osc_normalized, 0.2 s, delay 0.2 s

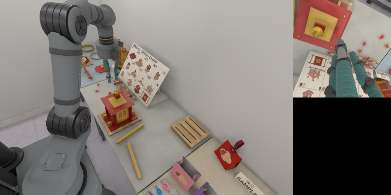R 414 360 1019, -1 0 -100, -90 43 0, 32. Base. Camera 165 -252 1505, 45 56 -70, 80 -59 5

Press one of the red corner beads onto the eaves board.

[0.016, 0.096, -0.003, 0.008, -0.005, 0.217, 0.51, 0.000, 0.000, 0.000]
